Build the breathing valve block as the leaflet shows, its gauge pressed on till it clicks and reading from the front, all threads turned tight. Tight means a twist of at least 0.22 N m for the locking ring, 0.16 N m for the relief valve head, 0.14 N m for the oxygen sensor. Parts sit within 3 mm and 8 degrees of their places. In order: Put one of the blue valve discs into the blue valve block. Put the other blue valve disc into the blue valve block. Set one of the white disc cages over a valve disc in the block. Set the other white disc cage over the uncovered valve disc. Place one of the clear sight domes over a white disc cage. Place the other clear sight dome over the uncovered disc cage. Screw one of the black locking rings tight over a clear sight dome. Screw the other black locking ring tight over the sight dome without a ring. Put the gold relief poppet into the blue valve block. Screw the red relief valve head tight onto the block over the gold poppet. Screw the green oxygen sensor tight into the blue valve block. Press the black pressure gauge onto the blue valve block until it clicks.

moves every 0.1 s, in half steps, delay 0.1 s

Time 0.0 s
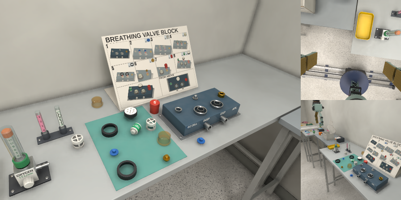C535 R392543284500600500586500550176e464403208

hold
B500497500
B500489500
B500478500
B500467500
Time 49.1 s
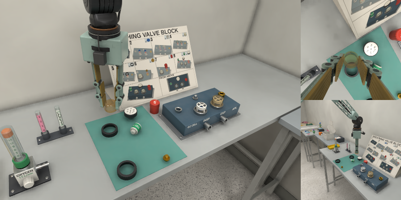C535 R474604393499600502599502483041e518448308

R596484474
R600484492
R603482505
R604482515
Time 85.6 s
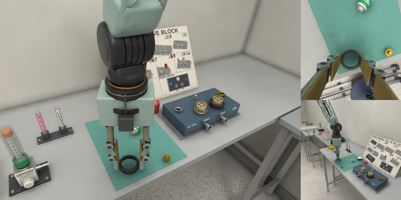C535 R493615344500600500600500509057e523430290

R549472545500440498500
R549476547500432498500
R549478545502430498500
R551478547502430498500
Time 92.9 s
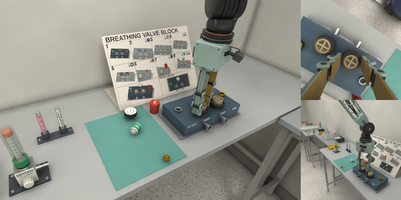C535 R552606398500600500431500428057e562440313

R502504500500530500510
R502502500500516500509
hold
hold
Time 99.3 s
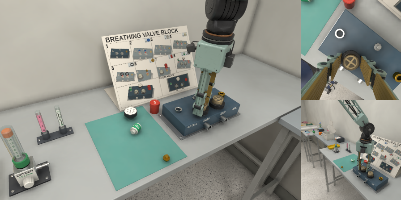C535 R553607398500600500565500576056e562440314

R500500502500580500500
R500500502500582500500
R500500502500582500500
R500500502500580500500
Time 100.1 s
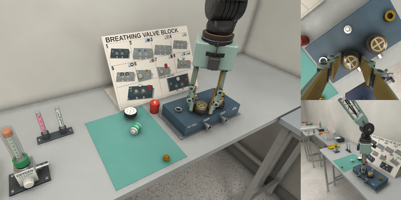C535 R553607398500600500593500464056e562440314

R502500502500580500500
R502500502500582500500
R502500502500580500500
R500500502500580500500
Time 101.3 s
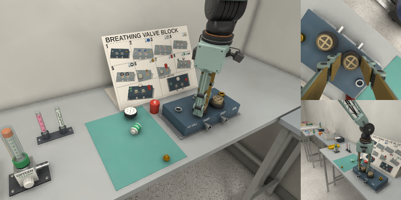C535 R552607398500600500440500420056e562440314

R502500500500546500500
R502500500500528500510
R502500500500514500500
hold
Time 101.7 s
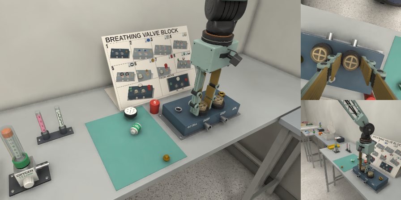C535 R552607398500600500418500442056e562440314

hold
hold
R498500500500478500500
R500500500500446500500
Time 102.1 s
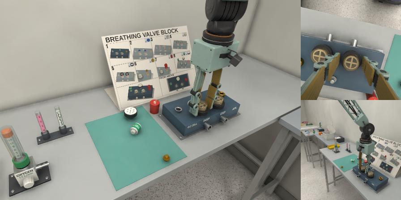C535 R553607398500600500419500441066e562440314

R500500500500426500500
R500500500500420500500
R500500500500420500500
R500500500500420500500
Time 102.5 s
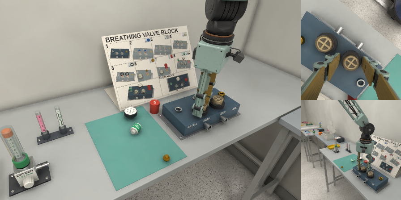C535 R553607398500600500462500407066e562440314

R500500500500420500500
R500500500500420500500
R500500500500422500500
R500500500500422500500
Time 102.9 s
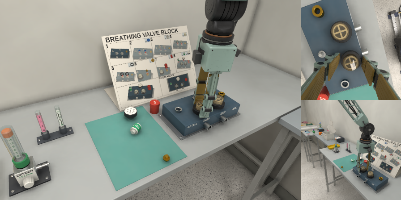C535 R553607398500600500522500403066e562440314

R500500500500420500500
R500500500500420500500
R500500500500422500500
R500500500500422500500
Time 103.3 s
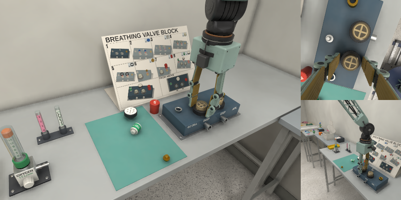C535 R553607398500600500574500433066e562440314

R500500500500424500500
R500500500500436500500
R500500500500452500500
R500500500500470500500
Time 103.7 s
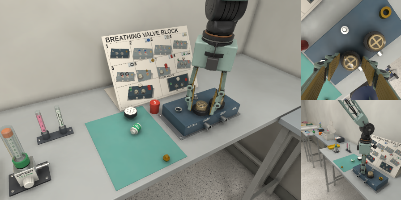C535 R553607398500600500598500479066e562440314

R500500500500484500500
R500500500500494500500
hold
R500500500500500500487
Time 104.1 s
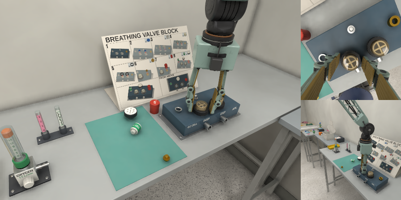C535 R553607398500600500600500491066e562440314

hold
hold
hold
hold
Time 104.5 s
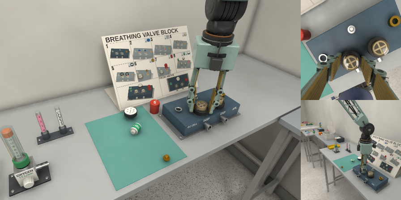C535 R553607398500600500600500491057e562440314

R500500500500500500494
hold
hold
R500500500500534500500
R500500500500568500500
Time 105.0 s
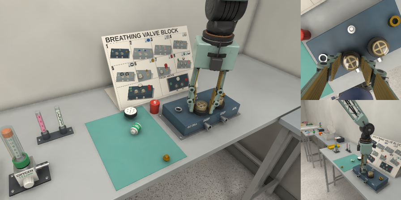C535 R553607398500600500599500488057e562440314

R500500502500580500500
R500500502500580500500
R500500502500580500500
R500500500500580500500
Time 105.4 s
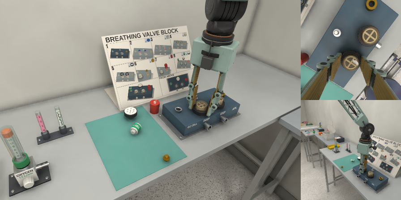C535 R553608398500600500574500433057e562440314

R500500502500578500500
R500500502500580500500
R500500502500580500500
R500500502500578500500
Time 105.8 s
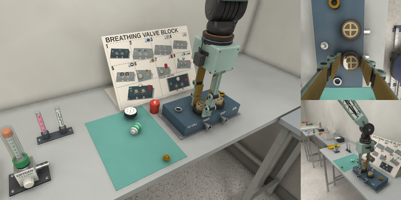C535 R553608398500600500523500403057e562440314

R500500502500580500500
R500500502500580500500
R500500502500578500500
R500500502500572500500
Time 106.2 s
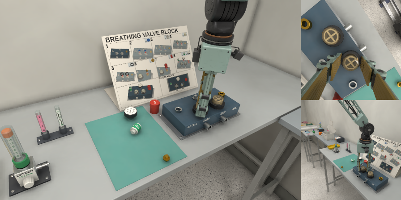C535 R553608398500600500463500407057e562440314

R500500502500564500500
R500500502500552500500
R500500502500542500500
R500500502500534500500
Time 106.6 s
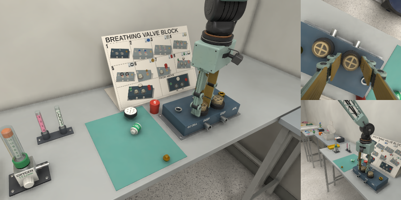C535 R553608398500600500428500431058e562441314

R500500502500526500500
R502500500502516500500
hold
hold
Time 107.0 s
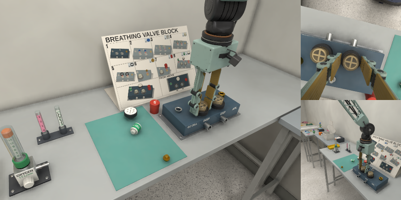C535 R553608398500600500418500443057e562440314

hold
R500500500500508500500
R500500500500516500500
R500500502500516500500
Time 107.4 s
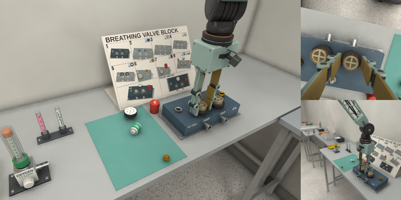C535 R553608398500600500416500446057e562440314

R500500502500514500500
R502500502500510500500
hold
R502500500
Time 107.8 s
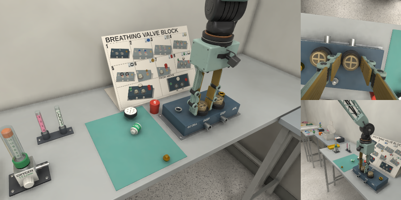C535 R552608398500600500412500452056e562441314

hold
R502500500500504500511
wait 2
R500500500
hold
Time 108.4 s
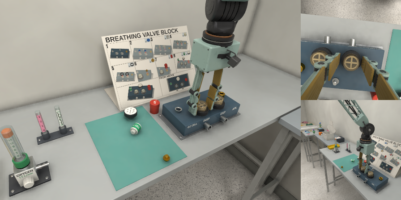C535 R553608398500600500412500453067e562440314

hold
hold
R500488500
R498472498
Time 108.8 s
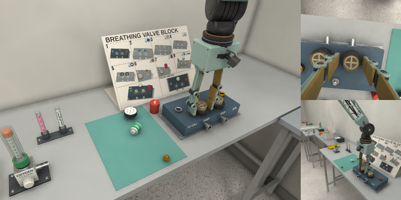C535 R553608398500600500411500454067e562440314

R491448487
R481436472500498500466
R462450446500484498500
R446476423498472498500
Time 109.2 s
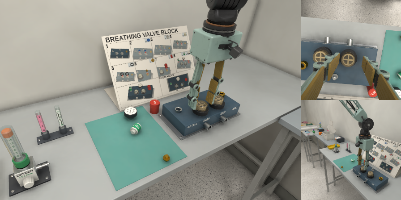C535 R550596394500600501412500452067e560431304

R437498414498466500500
R437506412498464500500
R437510412498464500500
R434514410496462500500
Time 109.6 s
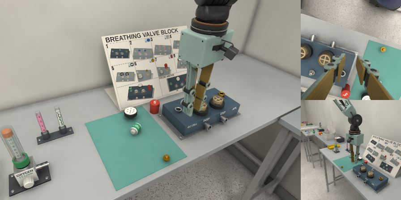C535 R536596375501600502428502431033e552424294

R438520410496462500500
R441530420496466502500
R453548434496478502500
R467560453496490502500
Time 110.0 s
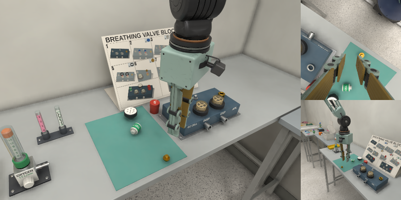C535 R523601357501600502448502415033e543422289

R481556476
R495536492
R500516498
R500506500
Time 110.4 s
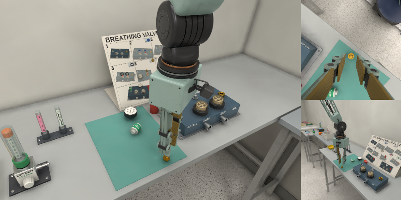C535 R519611352500600501450501413033e540426293

hold
hold
hold
hold
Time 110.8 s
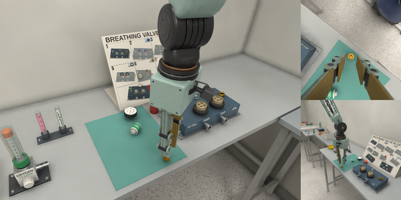C535 R519611352500600500450500413033e540426294

R500508500
R500518500
R498532502
R498538502
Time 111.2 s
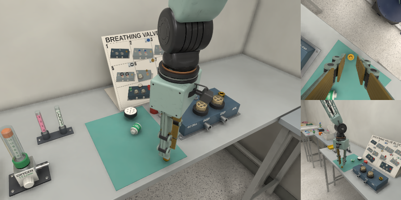C535 R519615353500600500450500413033e539428296

R500534500
R500520500
R500508500
hold
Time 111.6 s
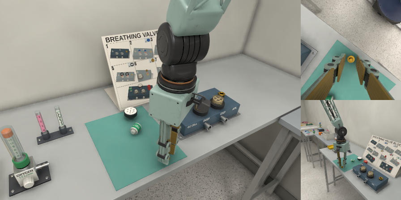C535 R519620353500600500450500413033e538432299

hold
R500500500500500500476
R500500500
hold
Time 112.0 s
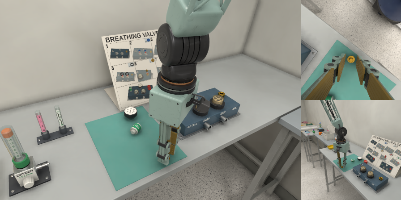C535 R519620353500600500450500413031e538432299

hold
hold
R500500500500500500497
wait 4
R500488500
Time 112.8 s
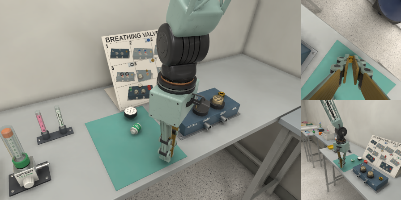C535 R519620353500600500450500413011e538432299

R504474504500498500500
R524462518500496500500
R548458535500492500500
R567460549498486500500
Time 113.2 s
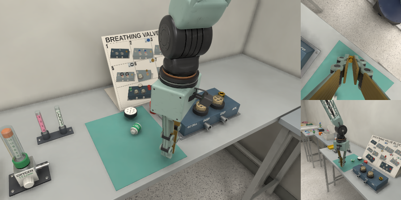C535 R522614355500600501452500412011e543428297

R578466556500480500500
R583470562500476498500
R584468558500476498500
R583470560502476498500
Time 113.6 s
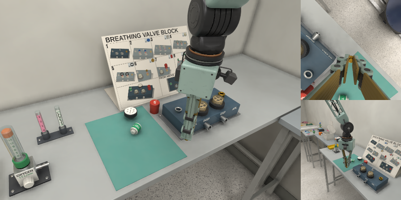C535 R539606367499600499466499406011e556427299

R583470560502476498500
R583470560502476498500
R583470562502476498500
R579470564502476498500
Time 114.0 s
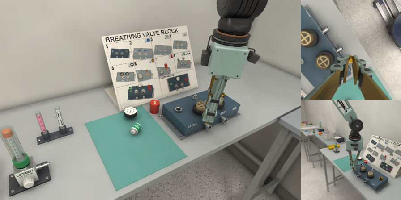C535 R558599380498600499484499401011e567428302

R573470569502478496500
R564470578504476496500
R553470587504474498500
R540472592502476498500
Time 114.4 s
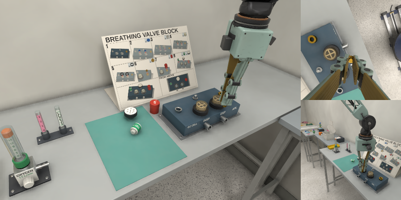C535 R573592396499600499503499400011e575433307

R528476600502476498500
R518488601504474498500
R514508599504474498500
R508540578504484498500
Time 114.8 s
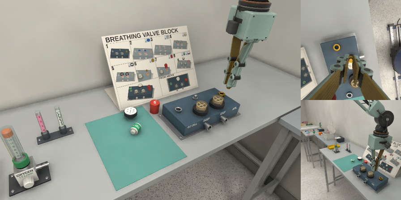C535 R580588417499600498522498402011e578445319

R503562550
R500556522
R499538508
R498518500
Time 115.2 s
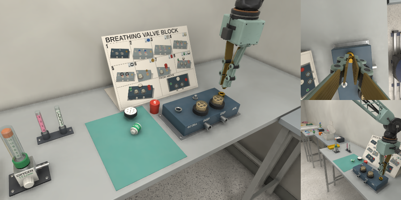C535 R581599426500600498526498404011e578454326

hold
hold
hold
R498508500
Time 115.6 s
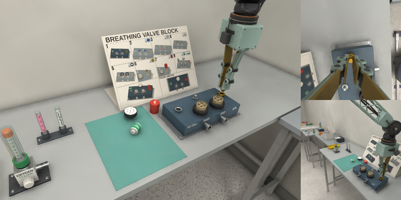C535 R581600426500600500526500404011e578454326

R498514500
R498520500
R498518500
R500514500
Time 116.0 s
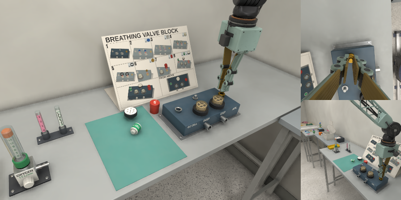C535 R580603426500600500526500403011e578455327

R500510500500500500512
R500506500
hold
hold
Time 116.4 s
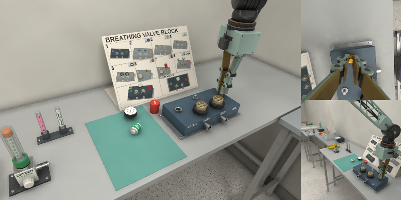C535 R580605426500600500526500403022e578456327

hold
hold
R500488500
R496476498500500500540
R479460496500498500540
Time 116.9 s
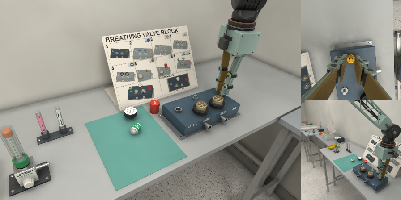C535 R580604426500600500526500403023e578455326

R461456494500490500540
R441466490500466500537
R430482487500440500500
R424496486500430500500
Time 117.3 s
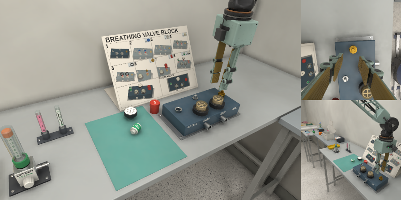C535 R570596424500600501543500410062e571450323

R424500486498428500500
R424500486498428500500
R424502488500430500500
R424500486500430502500
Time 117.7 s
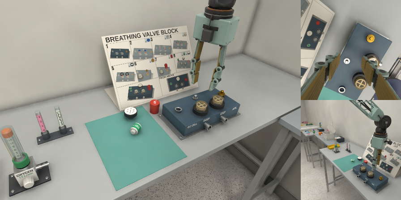C535 R554596421501600500584499446064e562449321

R424500488498430502500
R424502488498430502500
R424502488500430502500
R424502486500428502500
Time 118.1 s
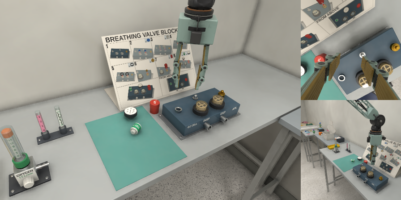C535 R537596419500600500600500497064e553449320

R424502486500428500500
R426506486500430500500
R428512487498434502500
R434526489498452502500
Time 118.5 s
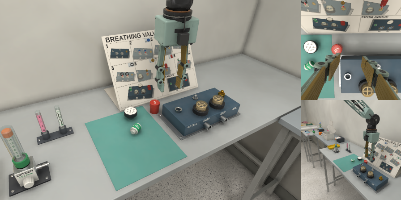C535 R521597416501600500587499549064e543450319

R445538492500474502500
R467538493500490502500
R488526497
R500514500500500502500
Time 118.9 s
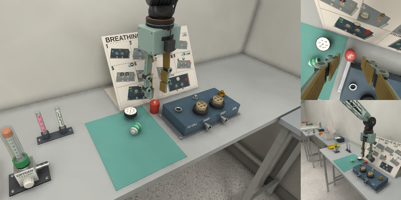C535 R511604414501600500576499565064e538454320

hold
hold
hold
R500510500
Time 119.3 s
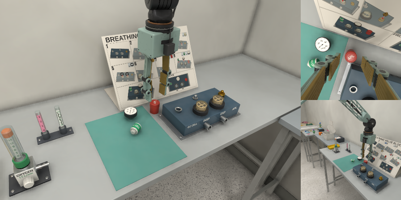C535 R511605414500600500576500565064e538454321

R500524500
R500540500
R500546500
R500536500
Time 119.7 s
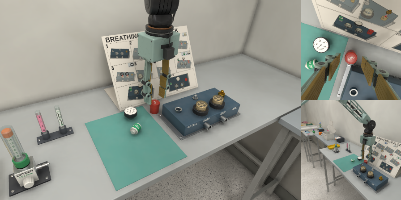C535 R511612414500600500576500565064e537458323

R500522500
R500510500
hold
hold
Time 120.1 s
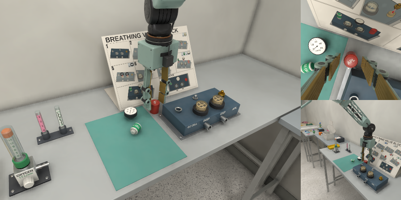C535 R511616414500600500576500564064e537459324

R500498500500500500470
hold
hold
hold
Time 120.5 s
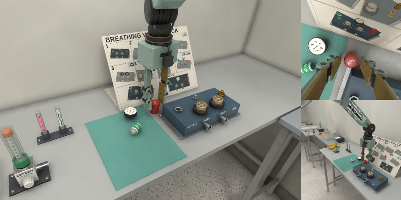C535 R511615414500600500576500564044e537459324

hold
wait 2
R500500500500500500490
hold
hold
